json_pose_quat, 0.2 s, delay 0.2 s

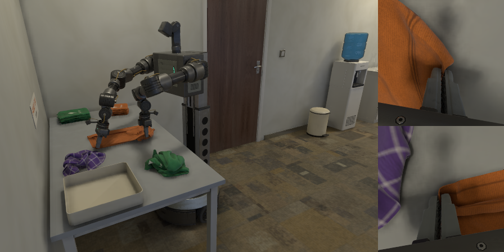R 674 -4 804, 35 -6 -93, -18 -98 0, 4. L 382 81 816, -1 -4 -100, 19 98 -4, 3. Base. Camera 1129 1434 1454, -59 -72 -36, -77 64 -2
{"right": {"position": [0.674, -0.004, 0.804], "rotation": [0.016, 0.980, -0.088, 0.180], "gripper": 0.004}, "left": {"position": [0.382, 0.081, 0.816], "rotation": [0.002, -0.097, -0.995, 0.020], "gripper": 0.003}, "base": [0.000, 0.000, 0.000]}

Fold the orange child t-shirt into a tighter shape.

{"right": {"position": [0.671, -0.020, 0.823], "rotation": [-0.048, 0.980, -0.089, 0.171], "gripper": 0.000}, "left": {"position": [0.375, 0.056, 0.850], "rotation": [0.000, -0.098, -0.995, 0.004], "gripper": 0.000}}
